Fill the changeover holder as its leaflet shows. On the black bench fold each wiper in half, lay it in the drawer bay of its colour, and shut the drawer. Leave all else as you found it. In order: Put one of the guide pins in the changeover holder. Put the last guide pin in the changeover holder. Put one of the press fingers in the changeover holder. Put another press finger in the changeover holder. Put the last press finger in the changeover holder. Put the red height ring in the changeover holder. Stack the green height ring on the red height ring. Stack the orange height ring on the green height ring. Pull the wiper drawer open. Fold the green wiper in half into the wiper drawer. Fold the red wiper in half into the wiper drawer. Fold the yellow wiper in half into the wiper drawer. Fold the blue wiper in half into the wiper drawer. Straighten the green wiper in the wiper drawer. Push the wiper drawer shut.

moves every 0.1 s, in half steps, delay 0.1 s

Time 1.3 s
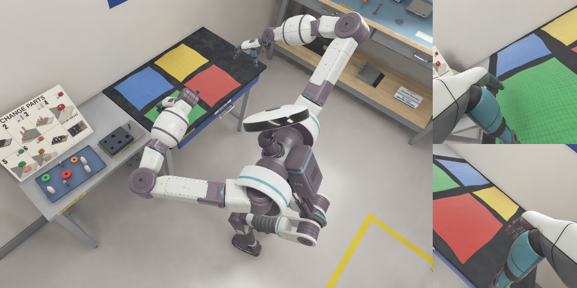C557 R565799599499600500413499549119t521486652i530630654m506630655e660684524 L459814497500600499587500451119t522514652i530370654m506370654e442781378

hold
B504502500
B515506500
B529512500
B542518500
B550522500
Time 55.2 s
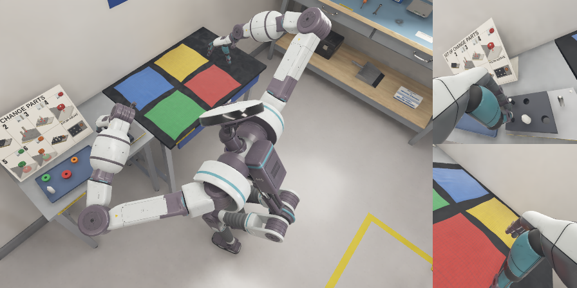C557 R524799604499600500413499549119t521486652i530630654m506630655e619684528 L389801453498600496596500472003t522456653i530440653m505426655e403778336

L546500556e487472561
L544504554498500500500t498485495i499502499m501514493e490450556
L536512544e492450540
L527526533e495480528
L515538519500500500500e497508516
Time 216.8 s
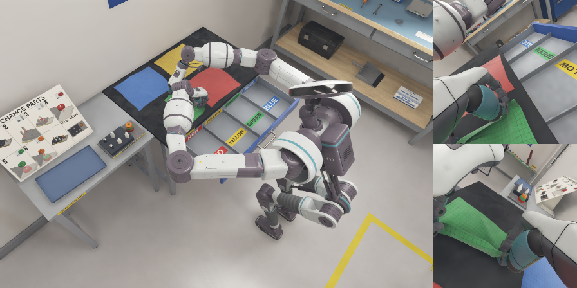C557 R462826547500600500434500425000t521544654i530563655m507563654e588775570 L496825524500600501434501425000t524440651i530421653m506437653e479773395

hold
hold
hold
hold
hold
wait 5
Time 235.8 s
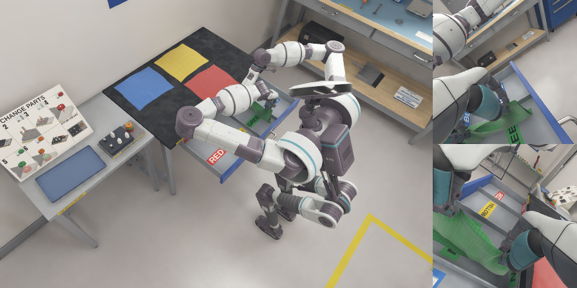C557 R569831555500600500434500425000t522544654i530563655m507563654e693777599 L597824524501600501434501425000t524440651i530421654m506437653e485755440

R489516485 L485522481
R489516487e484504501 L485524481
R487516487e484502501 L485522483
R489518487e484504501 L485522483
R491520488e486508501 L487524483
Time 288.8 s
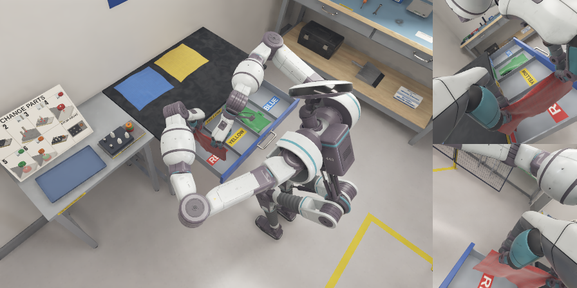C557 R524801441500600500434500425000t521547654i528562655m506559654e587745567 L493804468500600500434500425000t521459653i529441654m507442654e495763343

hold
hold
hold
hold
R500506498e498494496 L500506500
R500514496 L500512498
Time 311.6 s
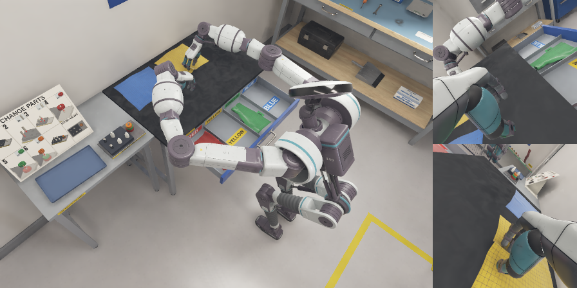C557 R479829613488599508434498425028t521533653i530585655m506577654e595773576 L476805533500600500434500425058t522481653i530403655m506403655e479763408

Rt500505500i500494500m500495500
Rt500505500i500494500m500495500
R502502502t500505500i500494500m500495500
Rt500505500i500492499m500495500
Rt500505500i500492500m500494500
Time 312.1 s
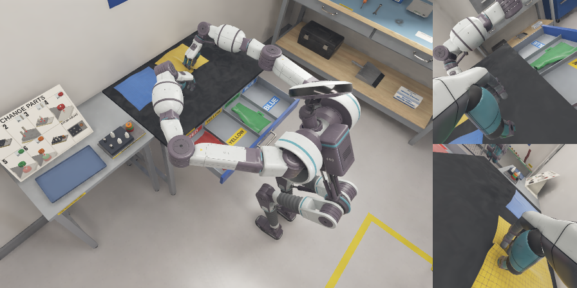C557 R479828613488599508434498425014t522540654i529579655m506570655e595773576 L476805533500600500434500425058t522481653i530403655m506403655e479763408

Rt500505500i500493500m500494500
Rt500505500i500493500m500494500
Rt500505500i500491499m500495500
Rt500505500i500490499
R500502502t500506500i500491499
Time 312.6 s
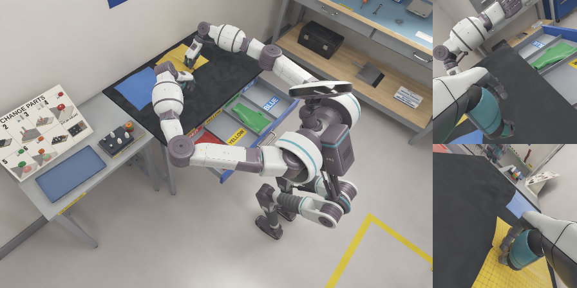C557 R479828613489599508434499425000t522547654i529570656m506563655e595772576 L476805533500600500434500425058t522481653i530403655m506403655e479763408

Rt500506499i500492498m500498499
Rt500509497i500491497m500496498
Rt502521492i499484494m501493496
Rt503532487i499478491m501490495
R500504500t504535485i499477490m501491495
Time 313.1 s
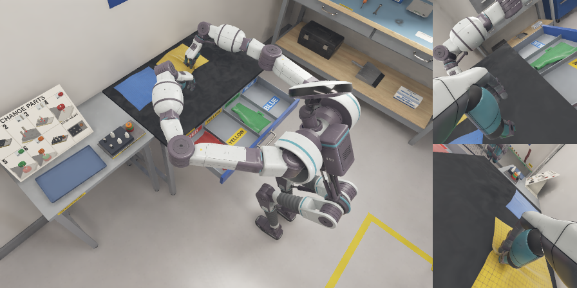C557 R479828613489599508434499425000t521547654i530564655m506559654e595772576 L476805533500600500434500425058t522481653i530403655m506403655e479763408

R500502500t505534486
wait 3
R500504500
hold
R500502500
hold
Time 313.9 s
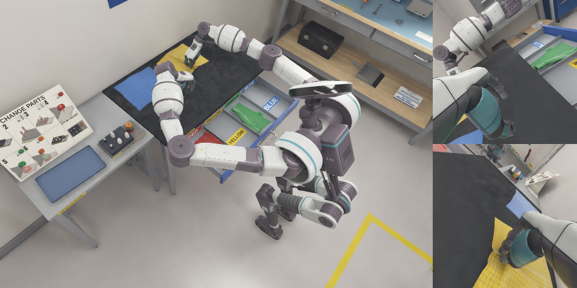C557 R479828613489599508434499425000t520549654i529564655m506558653e595773576 L476805533500600500434500425058t522481653i530403655m506403655e479763408

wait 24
R502498498
R504492496
R508484494
R512478491
R519480485
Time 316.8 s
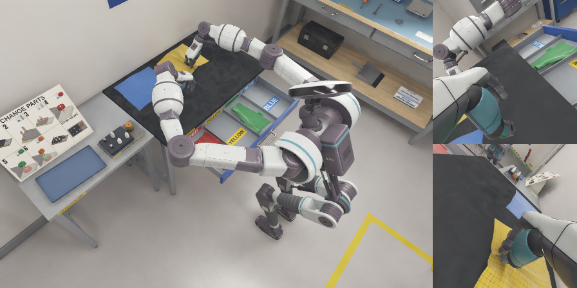C557 R480827613489599508434499425000t520549654i529565655m506556653e597772578 L476805533500600500434500425058t522481653i530403655m506403655e479763408

R523484479500500498500m500495497
R529490475498500498500
R529494473496500498500
R531500473496500498500e547498526
R531500473496500498500e543496524
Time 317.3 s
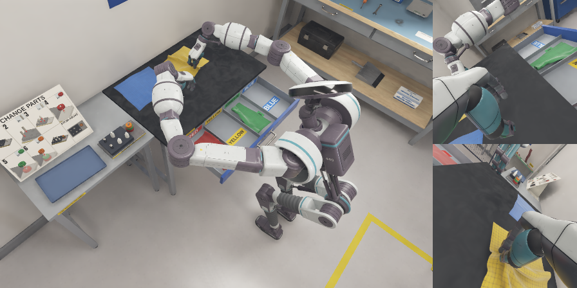C557 R486823607490599508434500425000t519550654i529565656m505556652e609771586 L476805533500600500434500425058t522481653i530403655m506403655e479763408

R533498473496500496500e537496522
R531498473e535500520
R531498473496498498500e537500518
R531498473496498498500
R531498473496500496500
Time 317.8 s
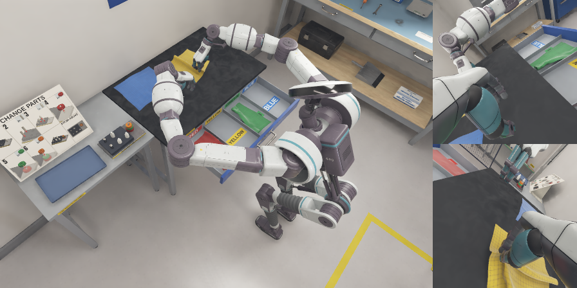C557 R494823600493600507434500425000t519550654i529565656m505556652e620770592 L476805533500600500434500425058t522481653i530403655m506403655e479763408

R531498471
R531500471496500498500
R531502473
R531502473498500498500e532494511
R531502473498500498500e530492511
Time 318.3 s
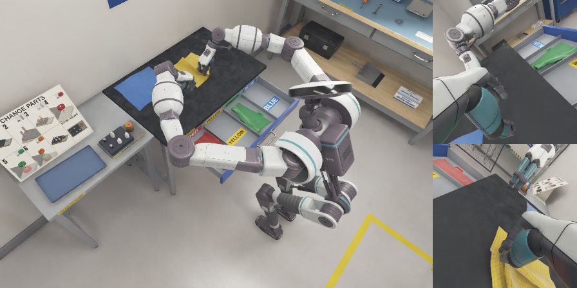C557 R502823593494600505434500425000t519550654i529565656m505556652e630771595 L476805533500600500434500425058t522481653i530403655m506403655e479763408

R531500471e530496511
R531502473496500498500e532500509
R531500473
R531500473498500498500
R531502471
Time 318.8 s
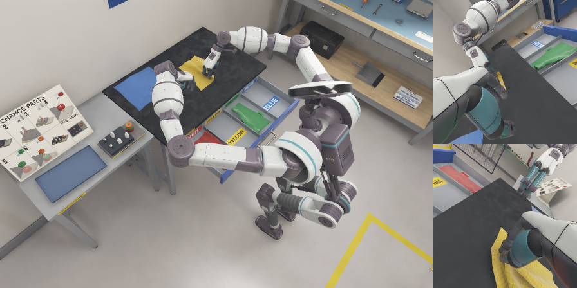C557 R511823586496600503434500425000t519550654i529565656m505556652e639769598 L476805533500600500434500425058t522481653i530403655m506403655e479763408

R531502473498500498500
R531502473
R531502473496500498500e528496505
R531500473
R531500473
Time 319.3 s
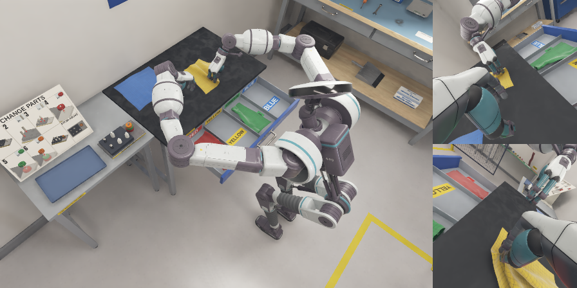C557 R519824578497600502434500425000t519550654i529565656m505556652e647769600 L476805533500600500434500425058t522481653i530403655m506403655e479763408

R533502473498500498500
R531502471
R531502473498498498500
R531502473496498498500e524494503
R527502475
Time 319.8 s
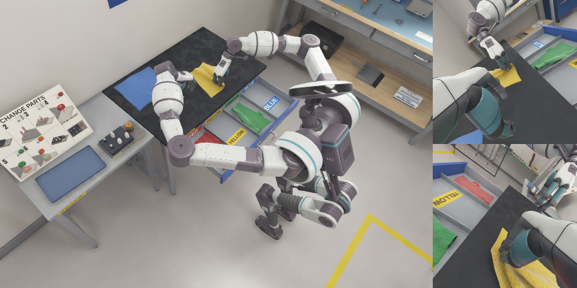C557 R527824571498600501434500425000t519550654i529565656m505556652e654770601 L476805533500600500434500425058t522481653i530403655m506403655e479762408

R523500479498500498500
R517500485
R512500491
R506500494
hold
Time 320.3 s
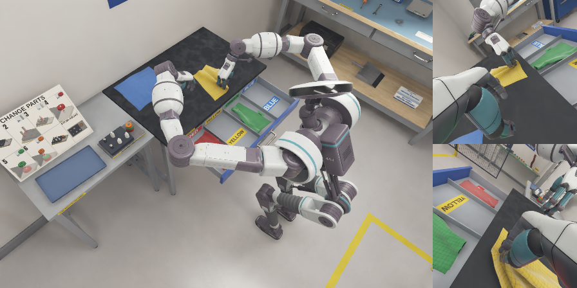C557 R533824566500600500435500424000t519550654i529565656m505556652e659769601 L476805533500600500434500425058t522481653i530403655m506403655e479762408

R500500500
hold
L500500502
L500502508502500498500
L501504518
L501506532504500496500
L502508546506500494500
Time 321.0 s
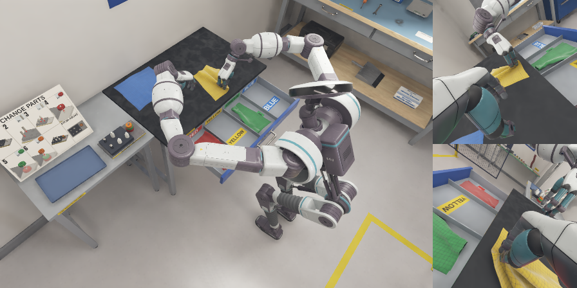C557 R533824566500600500435500424000t519550654i529565656m505556652e659769601 L476806535501600501434501424058t522481653i530403655m506403655e479763410

L502510556508500492500
L501510564510500492500
L501510566510500492500e508518550
L503514566510500492500e508516554
L503512566510500492500e510518554
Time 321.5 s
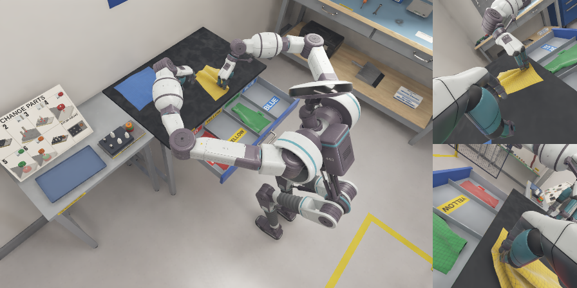C557 R533824566500600500435500424000t519550654i529565656m505556652e659769601 L476808550508599508435511425058t522481653i530403655m506403655e480768422

L507512566510500492500e512522555
L513510565510500492500e514520549
L521512559510500492500e512520545
L530514555508500494500
L536516556508498494500
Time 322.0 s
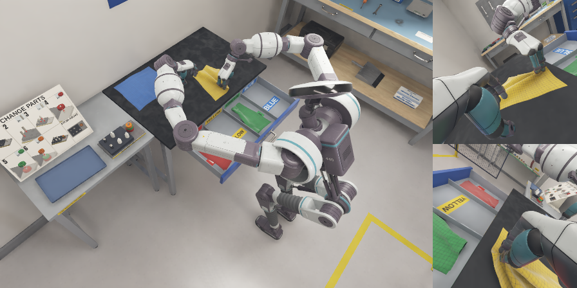C557 R533824566500600500435500424000t519550654i529565656m505556652e659769601 L479810567515597516436522427058t522481653i530403655m506403655e484773436

L540514556508498494500
L538512554508500494500e514518535
L540514552508500494500e514516535
L540514552508500494500e516522535
L542514552508500494500e516522537
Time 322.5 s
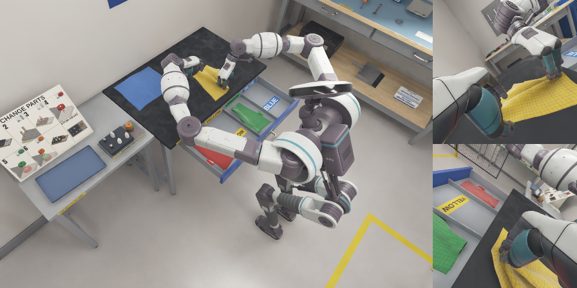C557 R533824566500600500435500424000t519550654i529565656m505556652e659769601 L489814582520595523437531428058t522481653i530403655m506403655e487778446

L540514552508500494500e516518535
L528524539506498496500e513520527
L519530527504498496500
L509528512
L504522504
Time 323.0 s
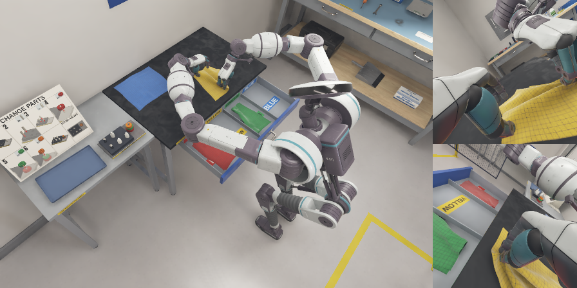C557 R533824566500600500435500424000t519550654i529565656m505556652e659769602 L498819593524593528439537430058t522481653i530403655m506403655e491784454

L500514500
hold
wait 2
L500500500
L500502502
L500504502
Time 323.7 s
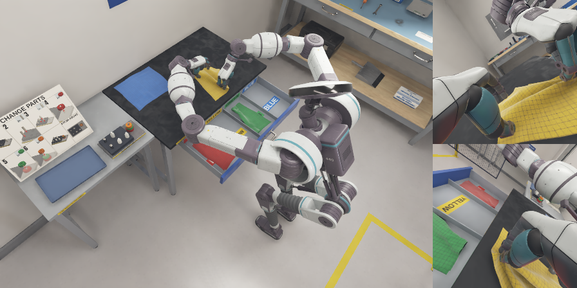C557 R533824566500600500435500424000t519550654i529565656m505556652e659769602 L499822594525593528439538430058t522481653i530403655m506403655e492786455

L500506502
L498506504
L498508504
L498508504500502502500
L498510504
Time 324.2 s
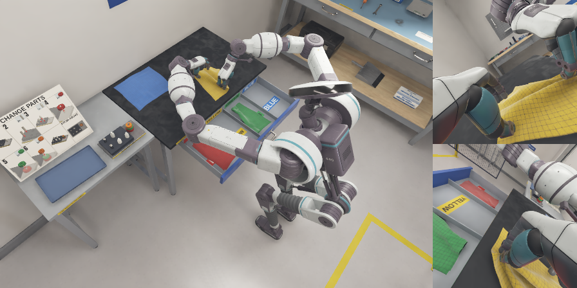C557 R533824566500600500435500424000t519550654i529565656m505556652e659769602 L498824594525593528439538430058t522481653i530403655m506403655e493787456

L498508504
L498508504
L498506502
L500500498
hold
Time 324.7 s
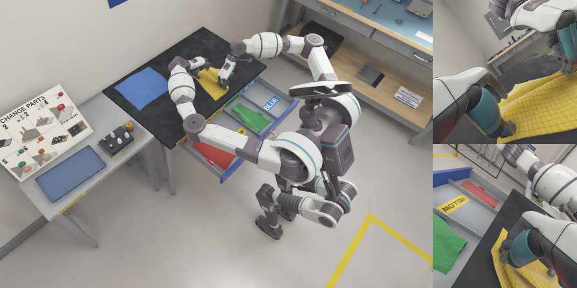C557 R533824566500600500435500424000t519550654i529565656m505556652e659769602 L498825595524593528438537430057t523480653i530403655m506403655e493787457

Lt499501500
hold
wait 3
L500502502
hold
L500504500
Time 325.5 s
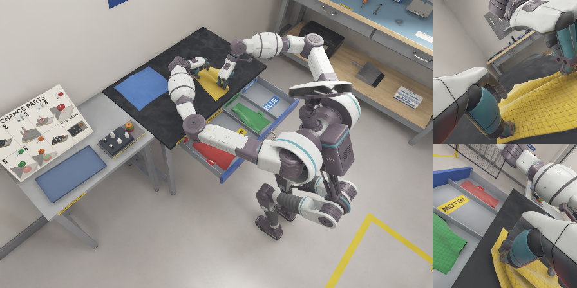C557 R533824566500600500435500424000t519550654i529565656m505556652e659769602 L498825595524593528438537430057t522481653i530403655m506403655e493787457

hold
L498504498
L498502494
L494502490
L493502486
L491502484
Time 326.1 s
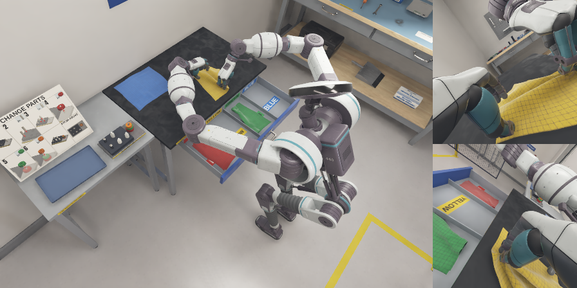C557 R533824566500600500435500424000t519550654i529565656m505556652e659769602 L497826594524593528438537430056t521479653i530403655m506403655e493787456

L491502482t500503500
L493504482
L491504484t500504501
L491502484t500505501
L491502482t500506501
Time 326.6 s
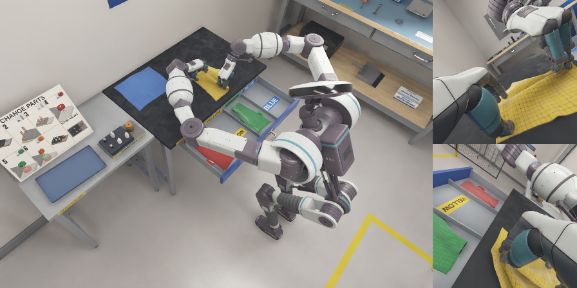C557 R533824566500600500435500424000t519550654i529565656m505556652e659769602 L495826589524593528438537430054t521478653i530403655m506403655e491788451

L491504482t501507500
L489504481
L489504481t501507500
L489502481t501508501
L491502482
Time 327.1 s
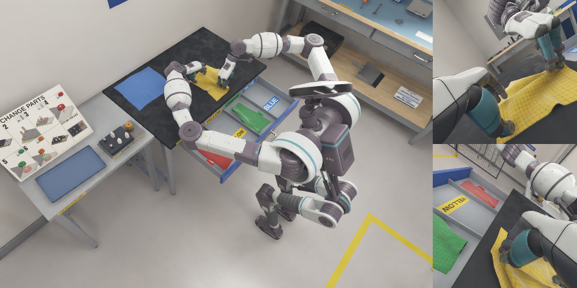C557 R533824566500600500435500424000t519550654i529565656m505556652e659769602 L493826585524593528438537430056t521479653i530403655m506403655e489789447

L491504482
L491504482
L489504481t501507500
L489504481
L491504484
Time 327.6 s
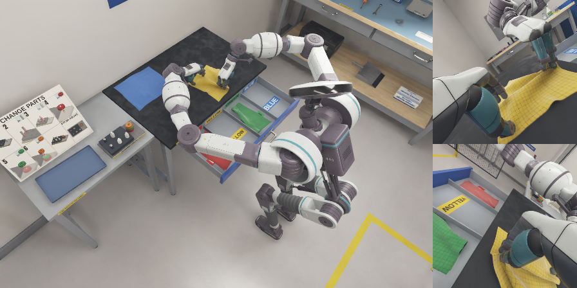C557 R533824566500600500435500424000t519550654i529565656m505556652e659769602 L491825580524593528438537430057t522481654i530403655m506403655e488790443

L491504486t500507500
L493504488
L494504490
L496504494t500505500
hold
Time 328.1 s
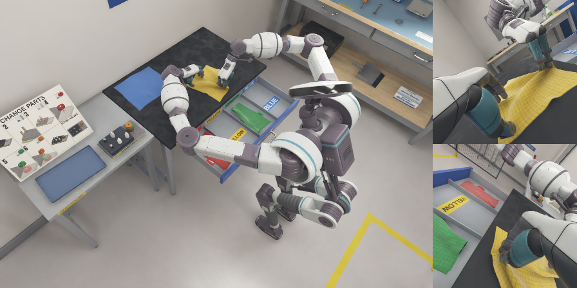C557 R533824566500600500435500424000t519550654i529565656m505556652e659769602 L489825577524593528438537430059t522482653i530403655m506403655e487790439

L498504498t499505500
hold
Lt499505500
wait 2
L498504496t499504500
L494504492
L492502490
L493502488
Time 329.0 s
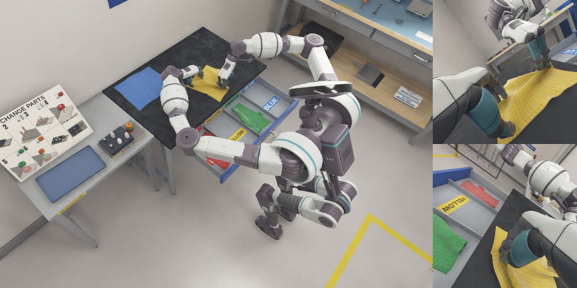C557 R533824566500600500435500424000t519550654i529565656m505556652e659769602 L489825575524593528438537430058t521481653i530403655m506403655e486790438

L491504484
L491504482t500504500
L489502481
L491502484
L491502486
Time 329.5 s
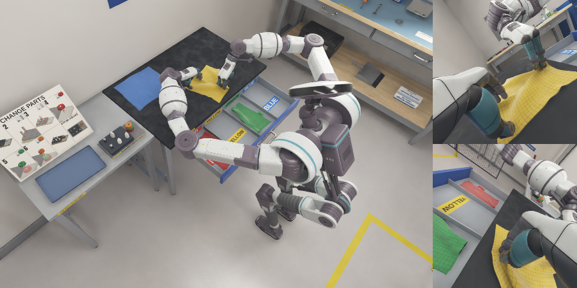C557 R533824566500600500435500424000t519550654i529565656m505556652e659769602 L487825571524593528438537430057t521481653i530403655m506403655e485791435

L493502488
L494502492
L496502496t500505501
hold
hold
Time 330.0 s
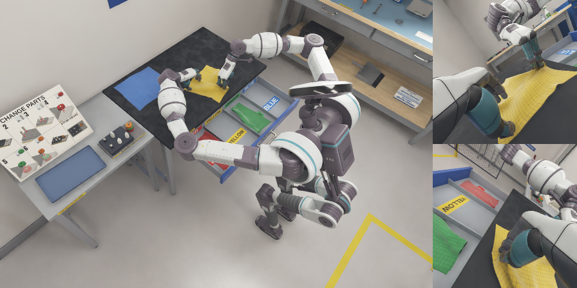C557 R533824566500600500435500424000t519550654i529565656m505556652e659769602 L486825569524593528438537430057t521480653i530403655m506403655e485791432

hold
L500500500t500506500
L500496500
L498492500
L498482500
L502476502t500499500
L506474510496498504500t500496500
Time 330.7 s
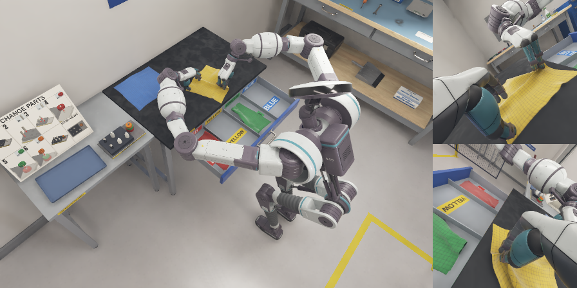C557 R533824566500600500435500424000t519550654i529565656m505556652e659769602 L485823569524593528439537430062t521486653i530403655m506403655e485791432

L511480519492494508500
L519488531488492509500t500497500
L520500537483490513500t500498500e504458538
L522504541479490515500e508450544
L524502539479490515500e510452548
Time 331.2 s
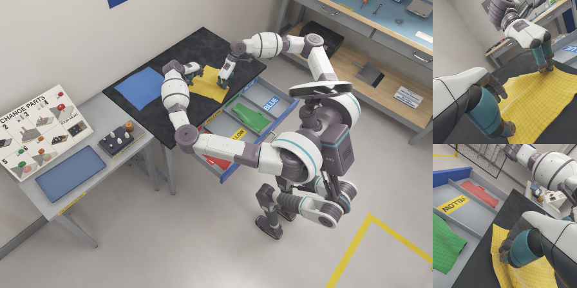C557 R533824566500600500435500424000t519550654i529565656m505556652e659769601 L489820575515597519440524423058t521481654i530403655m506403655e485783438

L524502539481490513500e514456551
L522502539481490515500
L522506539483490515500
L520512535485492513500
L513518525490496508500
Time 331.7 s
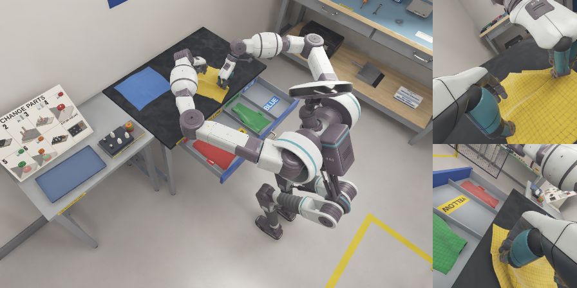C557 R533824566500600500435500424000t519550654i529565656m505556652e659769601 L494822585502600503446503416058t521481654i530403655m506403655e489772451

L507522514
L504522506
L502516502
hold
hold
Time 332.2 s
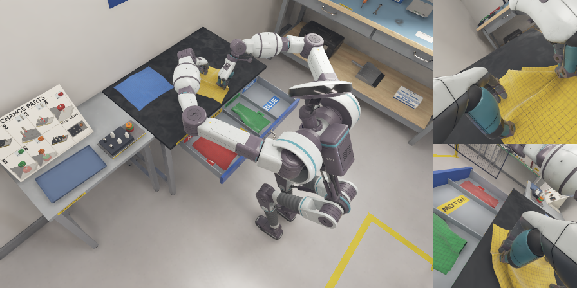C557 R533824566500600500435500424000t519550654i529565656m505556652e659769601 L495826587500600499447499415058t521481654i530403655m506403655e492772457

L500500500
hold
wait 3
L502500502
L502502502
L504504502
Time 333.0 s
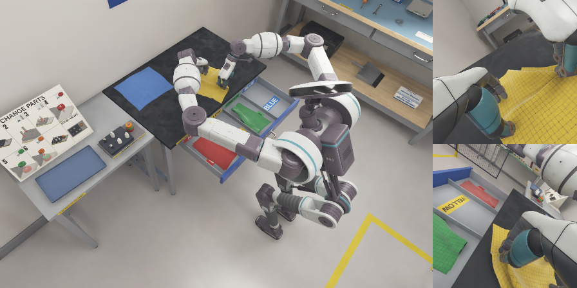C557 R533824566500600500435500424000t519550654i529565656m505556652e659769601 L496827587500600500447499415058t521481654i530403655m506403655e492773457

L506504504
L506506504
L504508504
L502510502
L502508500
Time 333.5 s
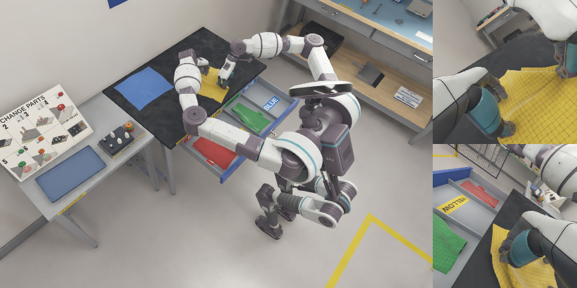C557 R533824566500600500435500424000t519550654i529565656m505556652e659769601 L497828588500600499447499415058t521481654i530403655m506403655e492773458

L500508500e500498498
L500508500e500496498
L500500500e500502500
hold
hold
